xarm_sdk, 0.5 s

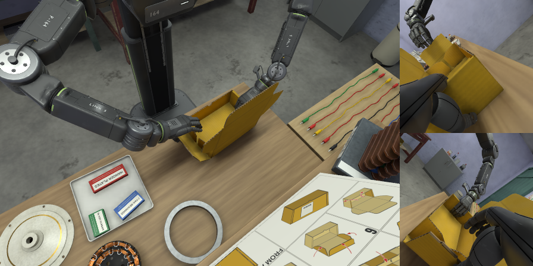R 468 -165 126, 12 34 -93, -6 94 33, 63, tips 13 0 104, 18 77 106, 4 76 105, -11 77 102, -23 77 91. L 451 111 15, 2 -17 -98, -1 99 -17, 5, tips 13 -30 103, 17 -47 104, 4 -48 104, -11 -47 101, -23 -53 91. Base. Camera 762 -368 778, -36 32 -88, 57 82 6
right.set_servo_cartesian([467.9, -165.5, 125.9, 160.5, 8.0, -179.0])
right.set_gripper_position(668)
right.move_thumb(12.5, 0.4, 104.1)
right.move_index(17.8, 76.5, 105.6)
right.move_middle(3.6, 76.1, 105.1)
right.move_ring(-10.7, 77.2, 102.2)
right.move_little(-22.9, 76.9, 91.0)
left.set_servo_cartesian([451.1, 110.6, 14.8, -170.1, 0.8, -179.2])
left.set_gripper_position(56)
left.move_thumb(13.5, -29.6, 103.1)
left.move_index(17.2, -47.4, 104.1)
left.move_middle(3.7, -47.8, 104.1)
left.move_ring(-10.7, -47.2, 101.5)
left.move_little(-23.3, -53.3, 91.3)
base.move(0.0, 0.0, 0.0)

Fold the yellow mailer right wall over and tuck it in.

right.set_servo_cartesian([462.7, -50.6, 135.5, 166.7, 8.0, -178.9])
right.set_gripper_position(498)
right.move_thumb(12.9, 5.3, 104.7)
right.move_index(17.8, 75.7, 105.3)
right.move_ring(-10.7, 77.0, 102.2)
right.move_little(-22.9, 77.9, 90.0)
left.set_servo_cartesian([450.6, 110.6, 5.2, -171.0, 0.3, -179.0])
left.set_gripper_position(0)
left.move_thumb(14.4, -41.9, 98.5)
left.move_index(17.0, -42.8, 102.2)
left.move_middle(3.8, -46.3, 102.9)
left.move_ring(-10.5, -45.7, 100.9)
left.move_little(-22.6, -52.5, 91.2)
